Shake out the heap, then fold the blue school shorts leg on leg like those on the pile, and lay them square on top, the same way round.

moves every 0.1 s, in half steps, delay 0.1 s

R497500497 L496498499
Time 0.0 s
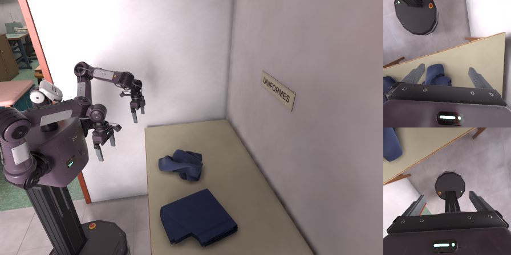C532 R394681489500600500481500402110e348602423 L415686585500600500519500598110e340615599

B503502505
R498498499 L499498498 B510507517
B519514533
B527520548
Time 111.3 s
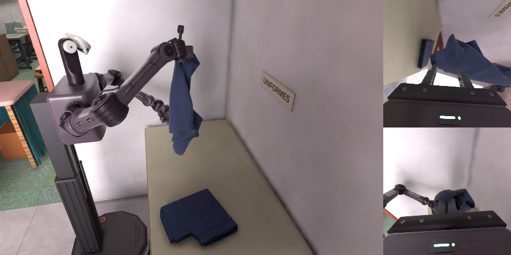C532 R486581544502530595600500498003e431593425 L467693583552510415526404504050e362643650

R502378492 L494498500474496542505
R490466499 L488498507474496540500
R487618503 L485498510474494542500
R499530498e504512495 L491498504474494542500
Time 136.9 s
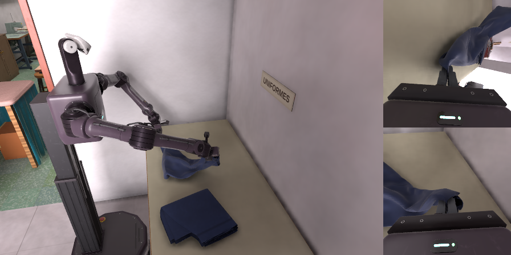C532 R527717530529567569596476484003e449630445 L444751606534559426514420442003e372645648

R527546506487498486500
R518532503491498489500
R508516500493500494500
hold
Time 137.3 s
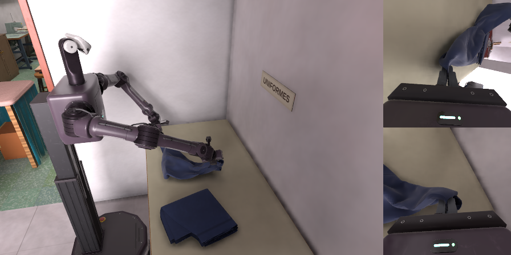C532 R533727532534570563593466488003e451637456 L444751607534559426514420442003e372645648

hold
hold
R499498498
hold
hold
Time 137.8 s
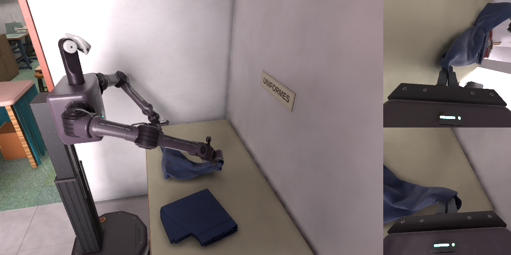C532 R534727532534570562593466488003e451637457 L444751606534559426514420442003e372645648

hold
hold
R497498497501500498537
hold
R497498497500500500500
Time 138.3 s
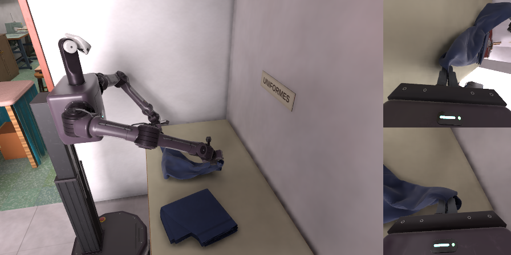C532 R533727532534570562593465488003e451637456 L444751606534559426514420442003e372645648

hold
R499498498
hold
hold
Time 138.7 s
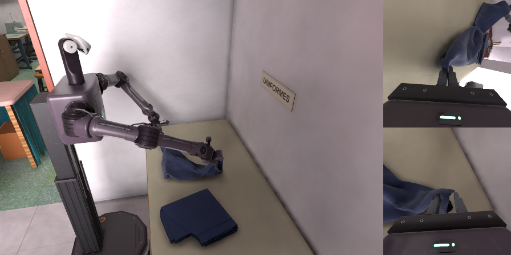C532 R534727532534570562593465488039e451637456 L444751606534559426514420442003e372645648

hold
hold
hold
hold
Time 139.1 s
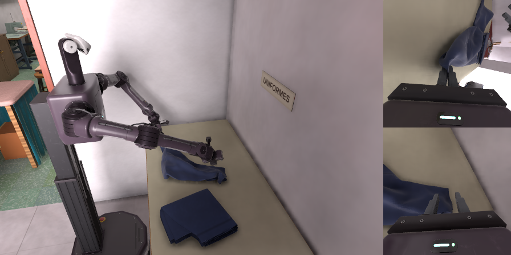C532 R534727532534570562593465488040e451637456 L444751606534559426514420442003e372645648

hold
R491478487
R484456477
R478440469
R466442467
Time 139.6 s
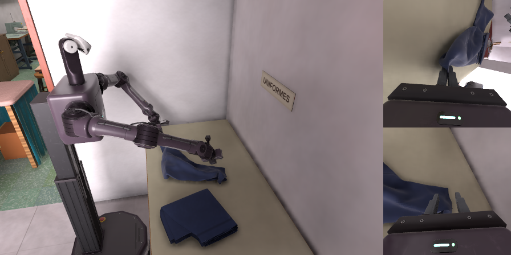C532 R532723529534570562593465488040e451633452 L444751607534559426514420442003e372645648

R453464474492498500500e488470455
R440490483481496501500e492478471
R428504490474494503500
R421508494472494503500
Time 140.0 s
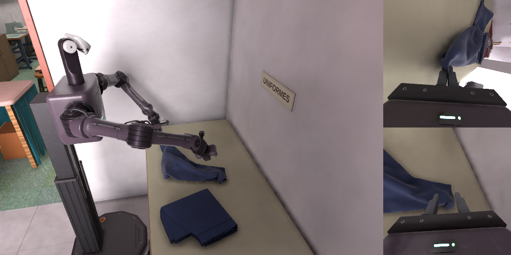C532 R522715524534574558593465491040e448625441 L444751606534559426514420442003e372645648

R414512497472494503500
R409512497472494505500e501490504
R405514496472494505500e504492514
R407514499472494503500
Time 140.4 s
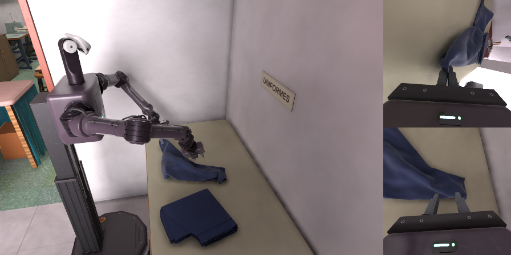C532 R501718524529587540594467504040e447619440 L444751607534559426514420442003e372645648

R410516502472494503500
R412520502472496505500
R416524503476498510500e514494554
R417532506482498514500
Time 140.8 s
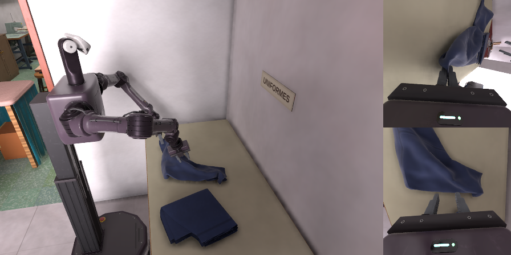C532 R484721524526594524594470514040e449617446 L444751606534559426514420442003e372645648

R419544508483500516500
R419552508482500518500
R424556510483500516500
R433556510485500515500
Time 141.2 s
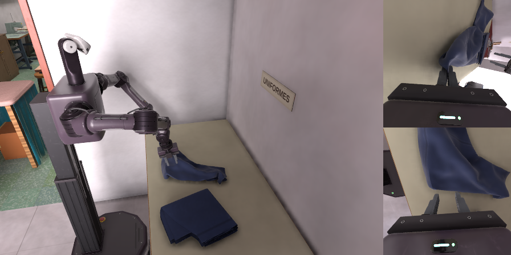C532 R464732527513599509597486518040e452622461 L444751606534559426514420442003e372645648

R445546510489500511500e501534554
R461532506492500508500e500524537
R477516502e500510523
hold
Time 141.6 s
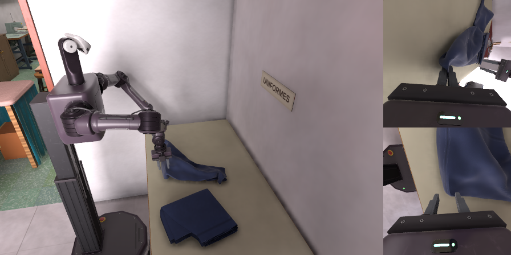C532 R454741529506600501598494518040e453627468 L444751607534559426514420442003e373645648

R499500498
hold
hold
R499498498
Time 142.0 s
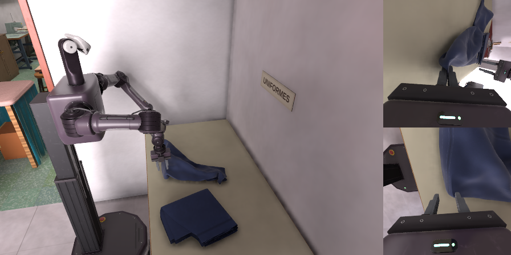C532 R453742529505600501598495519040e453627469 L444751607534559426514420442003e372645648

hold
R499498496501496498500
R500498494503488497500
R502498492505480497500
R502498492505474495500e501500482 Le505502497
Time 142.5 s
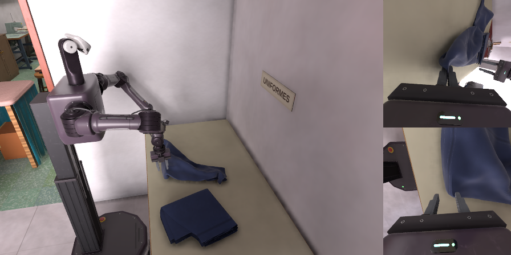C532 R454742528507600503597493525040e453627468 L444751607534559426514420442003e372645648

R503500490506470493500e500508471
R503500490506466493500e500506469
R503498488507466491500e498494477
R503498490507466491500e499496475
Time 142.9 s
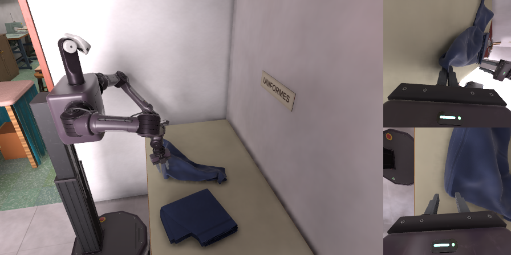C532 R455742526510599510586486549040e452627461 L444751606534559426514420442003e372645648

R503498490507464491500e496510463 L498498499
R501498490506464493500e496510462
R501498490506466493500e494512461
R503500490507466491500e494510463
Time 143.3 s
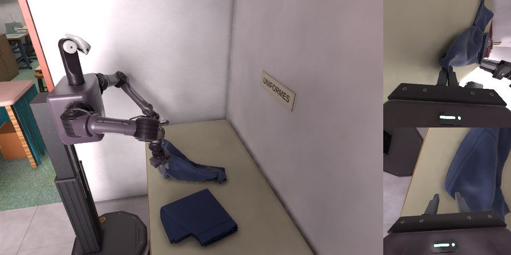C532 R455742525512598516571480568040e452628455 L444751607534559426514420442003e372645648

R502500492508464492500e492504469
R500498492508464494500e489510464
R500498492506466493500e489514464
R500498492507466491500e488514468
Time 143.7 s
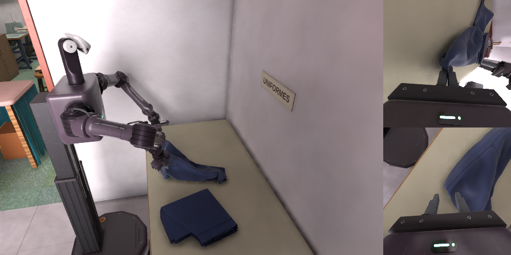C532 R456742524512596525549473583040e450629446 L444751607534559426514420442003e372645648

R500498494507464491500e489512466
R500498494506464493500
R500498494506464493500
R502498494508466492500e487510471
